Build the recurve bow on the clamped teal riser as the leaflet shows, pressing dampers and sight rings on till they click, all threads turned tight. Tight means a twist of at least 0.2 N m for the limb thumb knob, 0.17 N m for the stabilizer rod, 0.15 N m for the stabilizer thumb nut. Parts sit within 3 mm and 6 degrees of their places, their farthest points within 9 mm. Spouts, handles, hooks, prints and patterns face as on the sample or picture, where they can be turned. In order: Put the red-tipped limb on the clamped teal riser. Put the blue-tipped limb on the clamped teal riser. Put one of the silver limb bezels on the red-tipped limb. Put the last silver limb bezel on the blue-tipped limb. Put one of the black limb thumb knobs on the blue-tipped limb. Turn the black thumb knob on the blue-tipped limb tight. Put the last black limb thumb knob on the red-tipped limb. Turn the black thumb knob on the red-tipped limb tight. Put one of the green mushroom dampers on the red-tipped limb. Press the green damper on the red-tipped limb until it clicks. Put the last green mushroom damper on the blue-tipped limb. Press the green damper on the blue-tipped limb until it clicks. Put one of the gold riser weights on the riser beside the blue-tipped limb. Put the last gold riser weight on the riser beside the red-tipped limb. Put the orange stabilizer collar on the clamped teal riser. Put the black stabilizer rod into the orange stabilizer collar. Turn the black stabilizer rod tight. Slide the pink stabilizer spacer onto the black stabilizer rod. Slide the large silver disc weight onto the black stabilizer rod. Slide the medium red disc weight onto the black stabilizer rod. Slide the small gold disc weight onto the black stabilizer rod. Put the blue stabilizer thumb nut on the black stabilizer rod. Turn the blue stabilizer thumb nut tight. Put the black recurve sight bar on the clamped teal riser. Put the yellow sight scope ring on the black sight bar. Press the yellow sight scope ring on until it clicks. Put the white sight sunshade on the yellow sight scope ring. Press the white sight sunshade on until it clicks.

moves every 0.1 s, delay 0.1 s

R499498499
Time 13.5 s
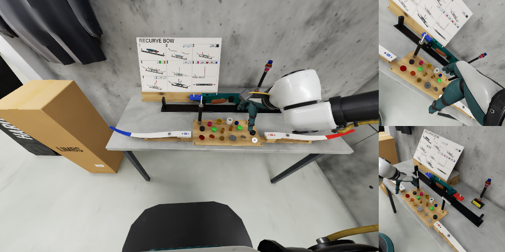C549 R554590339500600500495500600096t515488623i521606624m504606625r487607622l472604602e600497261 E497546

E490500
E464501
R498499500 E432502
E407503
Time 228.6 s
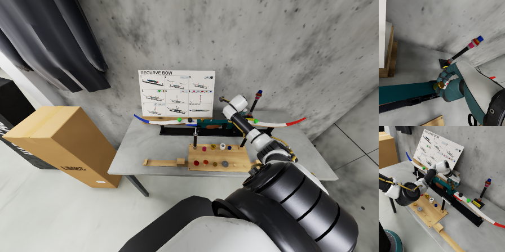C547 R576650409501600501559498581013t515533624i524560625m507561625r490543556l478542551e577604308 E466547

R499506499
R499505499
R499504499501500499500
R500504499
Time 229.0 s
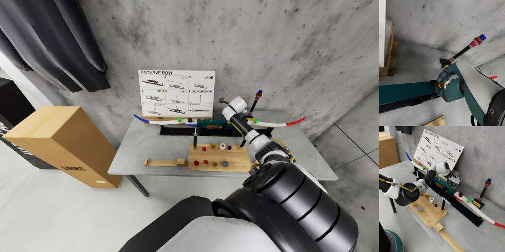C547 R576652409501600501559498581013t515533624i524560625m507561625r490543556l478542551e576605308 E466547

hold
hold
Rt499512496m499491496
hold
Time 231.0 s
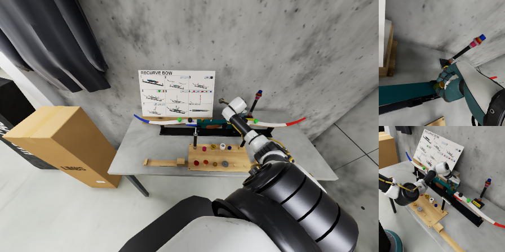C547 R576653410502600502559497581012t514533624i524560625m506561626r490543556l478542551e575605308 E466547

hold
hold
Rt501511497
R499502500
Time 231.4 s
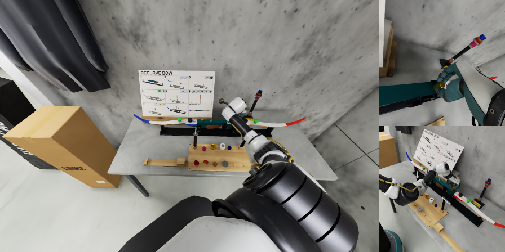C547 R577653410502600502559497581012t514533623i524559625m506561626r490543556l478542551e575606308 E466547

R498502499
R497502498
R498502497
R499502497
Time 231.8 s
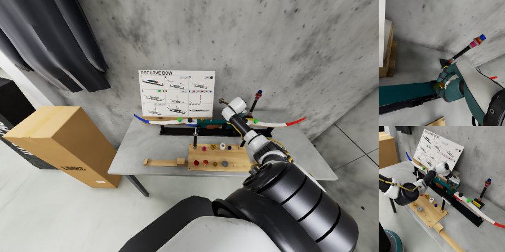C547 R576653410502600502559497581012t514533624i523559625m506561625r490543556l478542551e575606308 E466547

hold
R500502498
R500502499
R499502500
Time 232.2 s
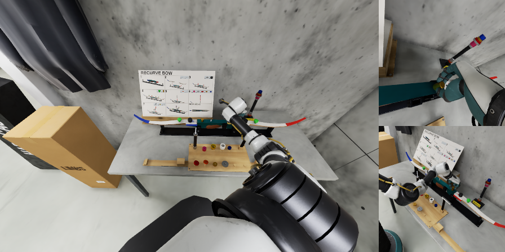C547 R577653410502600502559497581012t514533624i524559625m506561625r490543556l478542551e575605308 E466547

Rt502512497
R498502498
hold
hold
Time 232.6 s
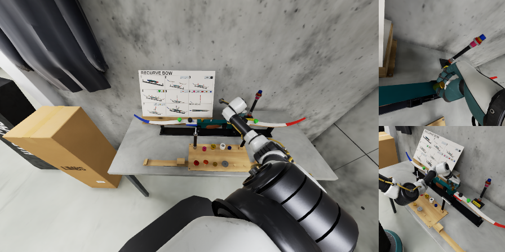C547 R577653410502600502559497581012t514533624i523559624m506561625r490543556l478542551e575606308 E466547

hold
R498499499
R498495498
R498491499
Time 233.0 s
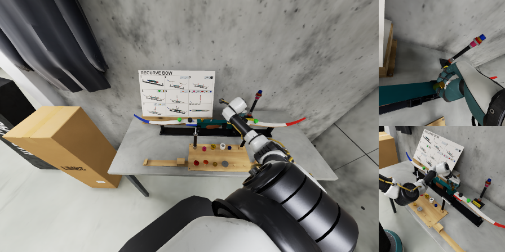C547 R577653410501600502559498581012t514533624i524559624m506560625r490543556l478542551e575605308 E466547

R499489499
R499491499
hold
hold
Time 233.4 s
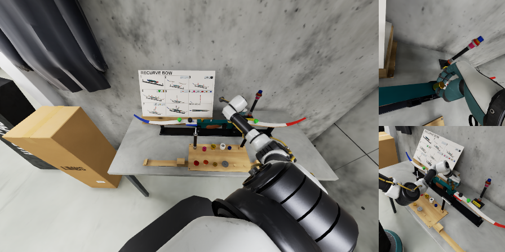C547 R576650410502600502559498581012t515532624i524559625m506560625r490543556l478542551e576604308 E466547

hold
R500501500498500498500
R501503500497500497500
R500505499
R499505499
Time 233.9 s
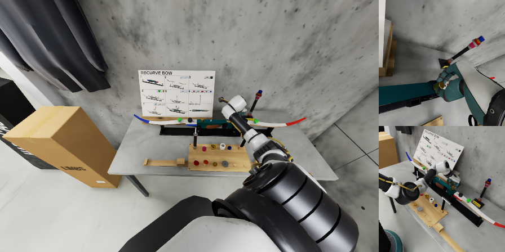C547 R577651410504600499559498581012t515532624i524559625m506560625r490543556l478542551e574605309 E466547

R499505499
R500503499
hold
R499499498
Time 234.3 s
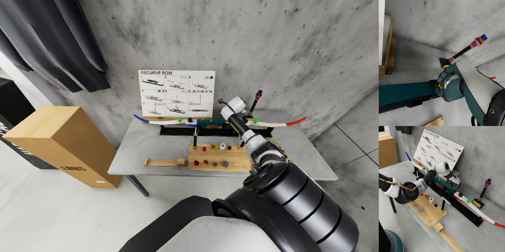C547 R577654410504600499559498581012t515532624i524559625m506560625r490543556l478542551e572606309 E466547

hold
hold
hold
R499501499t501520492i498492497m500489494
R499504499t501518493m500490495
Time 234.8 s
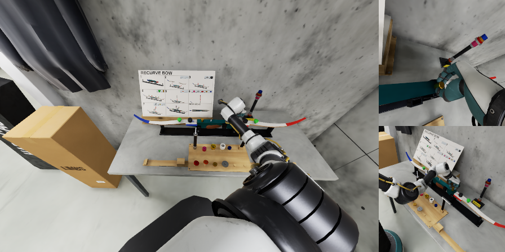C547 R577654410504600499559498581012t515532624i523559625m506560625r490543556l478542551e572607309 E466547

Rt500506498i500497499m500497498
Rt500498500i501501500m499501500
Rt500496500i500503500m499503500
Rt500495500i500505500m500504500
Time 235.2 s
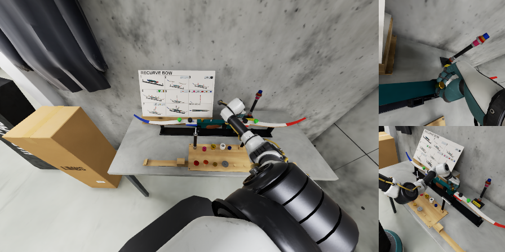C547 R577656410504600499559498581014t515531624i524560625m506561625r490543556l478542551e571607309 E466547

R500498499t500497500
Rm500503500r500498502l500499501
Ri500502500m500502500r500498506l501498505
R499497499i500502501r500500505l500499503
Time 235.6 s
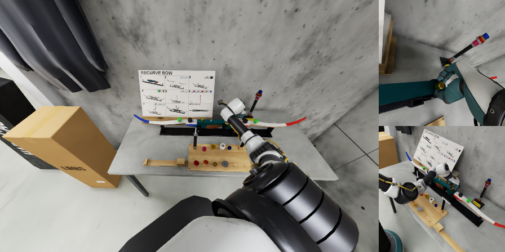C547 R577656410504600499559498581023t515527624i524564625m506565625r490542556l478542551e571607309 E466547

R499493499r500500503l501499505
R499487498t500493500i500507500m500507500r500500502l501499504
R495480493500496500500t500492500i500508500m500509500r500500502
R490477488500491501500i500507500r500500502l500500502
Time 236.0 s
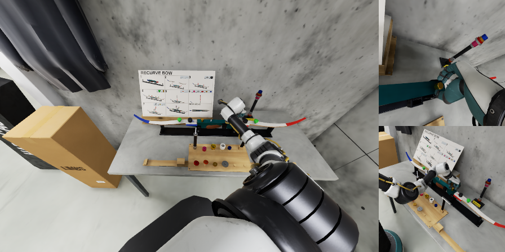C547 R576653409504600499559498581031t515524624i524570625m506570625r490541562l479539558e575605308 E466547

R485481482500486503500r500500502
R482489478500483504500r500500502l500500501
R480497477499481504500
R479501478499481504500r500499501
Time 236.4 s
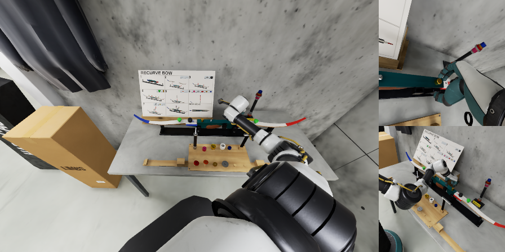C547 R571647404502600500544499590041t515519624i524575625m506575625r490541565l479539559e587598304 E466547

R478505479499482504500r500499501
R478508479499481505500
R479511479499481505500
R480513479499481504500
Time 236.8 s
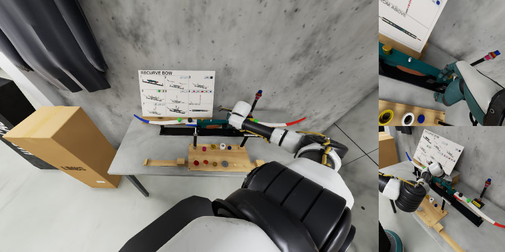C547 R561650394496600498515502599041t515519624i524575625m506575625r490540566l479539559e599579301 E466547

R481513480500482504500
R481512480500482504500
R482511479499482504500
R482511479499481504500
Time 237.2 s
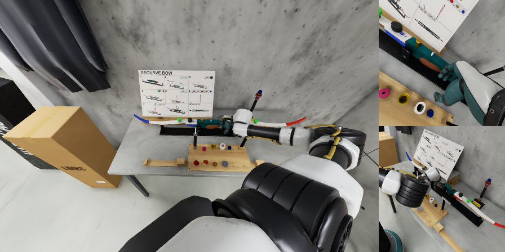C547 R554655387492600497492503600041t515519624i524575625m506575625r490540566l479539559e601574301 E466547

R483510479499481504500
R483509479499482505500
R484508478499482504500
R484508478499482504500
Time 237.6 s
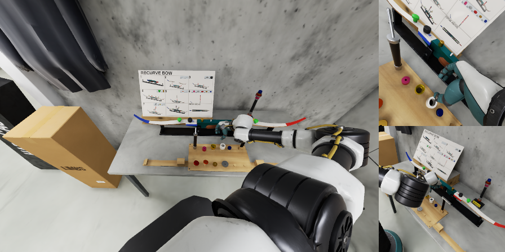C547 R547660378487599492466503594041t515519624i524575625m506575625r490540566l479539559e602573300 E466547

R484507478499481504500
R484506478499481504500
R485505478499481503500
R485505477499481503500
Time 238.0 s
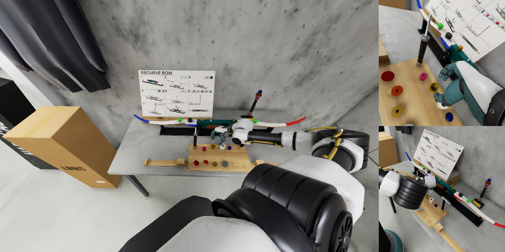C547 R541664369484598487443501582041t515519624i524575625m506575625r490540566l479539559e602575299 E466547

R484504476499481503500
R483504476499481504500
R482504477499481504500
R483506477499482504500
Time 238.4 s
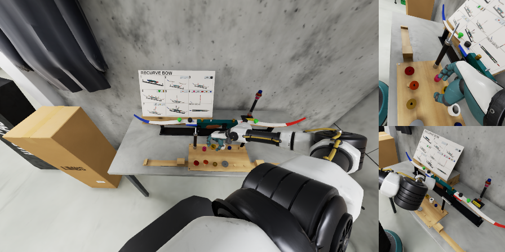C547 R534667359484597481421498561041t515519624i524575625m506575625r490540566l479539559e601579298 E466547

R483510477499483504500
R484513479500484503500
R489513486500490502500
R494511492
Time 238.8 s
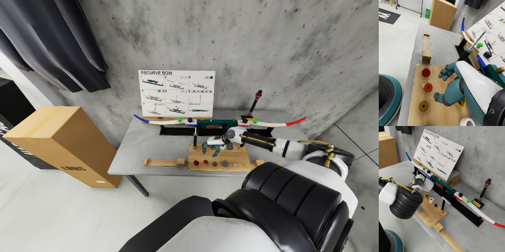C547 R529671351483596477410495543041t515519624i524575625m506575625r490540566l479539559e599589294 E466547

R498507497500499500500
hold
R499499500
hold
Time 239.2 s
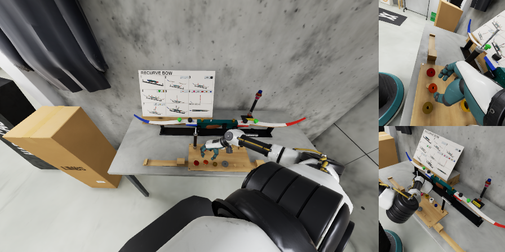C547 R527674349484596477408494539041t515519624i524575625m506575625r490540566l479539559e596595292 E466547

hold
R498502499500500499500
R497506498
R496511497500500499500
R496516496500500498500
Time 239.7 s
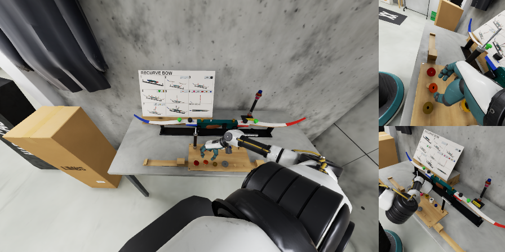C547 R527676348484596477408495540041t515519624i524575625m506575625r490540566l479539559e595599290 E466547

R496517496
R496515495
R497511497
R497508497
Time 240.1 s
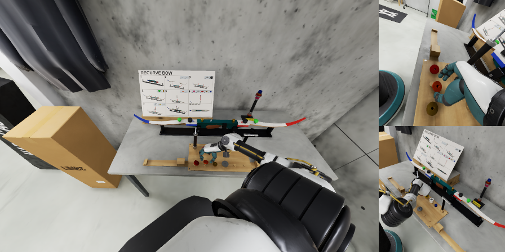C547 R526682347486596476408496540041t515519624i524575625m506575625r490540566l479539559e591605287 E466547

R498504499
hold
hold
Rt500505500i500494500m500495500
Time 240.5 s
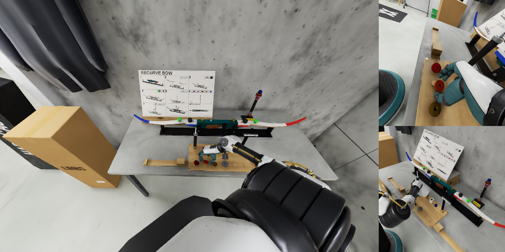C547 R525685346486596476408496540041t515519624i524575625m506575625r490540566l479539559e589608285 E466547

Rt500501500i500499500m501500500
Rt500505500i500497500m500498500r500500499l500500499
Ri500495500m500496500r499500500l500499500
Ri500495500
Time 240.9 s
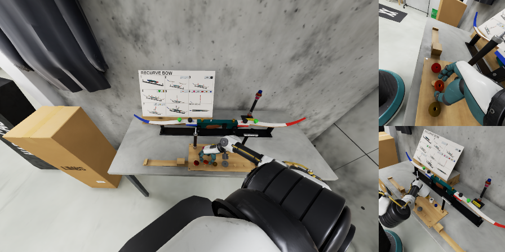C547 R525685346486596477408496540034t515523624i524571625m506573625r490540565l479539559e589608285 E466547

Rt500503500i500495500m500496500r500500501l500500501
Ri500496500m500496500
Rt500499500i500499500m500498500
Rt500503499i499498499r500500499l501500499
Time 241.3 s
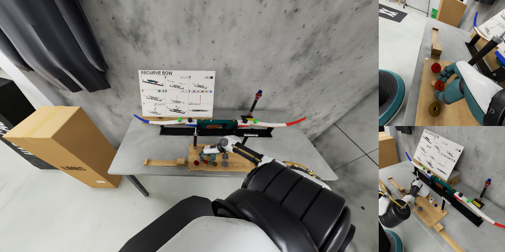C547 R525685346486596477408496540028t515524624i524566626m506568625r490540566l478539560e589608285 E466547

Rt501509498i499496499m500498499r500500497l501500497
Rt501512498i499495499m500497499
R499496499r500500497l501500497
R499492499i499493498m500495498r500500497
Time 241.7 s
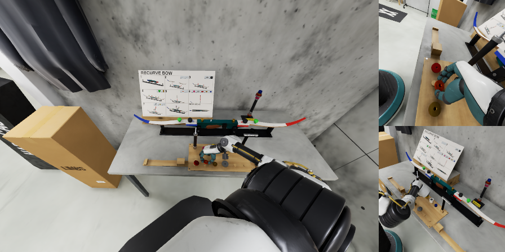C547 R525685346486596476408496540026t515526624i524566626m506568625r490540563l479539557e589608286 E466547

R499489500t501510498m500494498r500500497l501500498
R499489500501500500500r500500497l500500498
R499489500m500495499r500500497l500500498
R499491499
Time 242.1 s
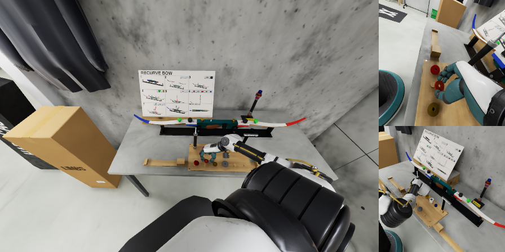C547 R525681347486596477408496540025t515526624i524565625m506567625r490540559l479539554e592604287 E466547

R499494499r500501498l500501498
hold
hold
Rt501511497r499501499l500501499
hold
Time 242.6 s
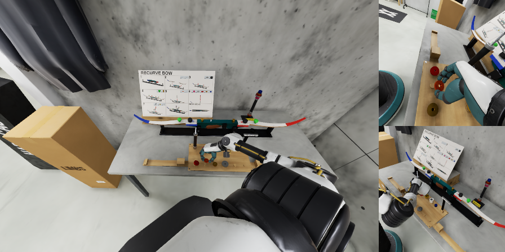C547 R526679346486596477408496540025t515526624i524565625m506567625r490541558l479540552e593602287 E466547

hold
Rr500501499l500501499
R499499501
hold
hold
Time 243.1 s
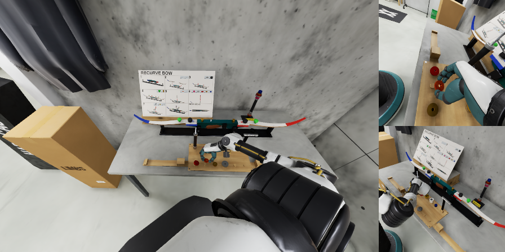C547 R525679347486596477408496540025t515526624i524566625m506567625r490542556l478542551e593602287 E466547

hold
R499496503
R500492509501501499500
R502486518502502498500
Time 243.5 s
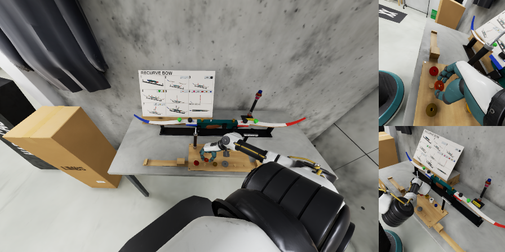C547 R526678348486596478408496540025t515526624i524566625m506567625r490542556l478542551e593602288 E466547

R504480526503503497500
R505474535505503497500
R506470540506503496500
R507469543506504496500
